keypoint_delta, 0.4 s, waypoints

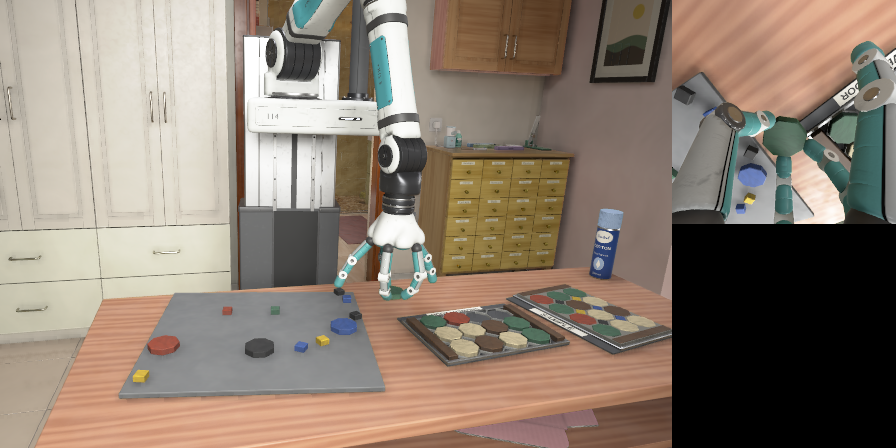R 119 353 875, -1 100 0, 23 0 -97, 42, tips 0 -28 147, 96 -31 141, 17 24 146, -17 24 146, -96 -31 141. Base. Camera 412, 1 26 97, 100 -4 0

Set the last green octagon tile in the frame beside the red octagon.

R618504492500501484501501514t500504498i500500500m497496499r503497499l500500500 B500500500
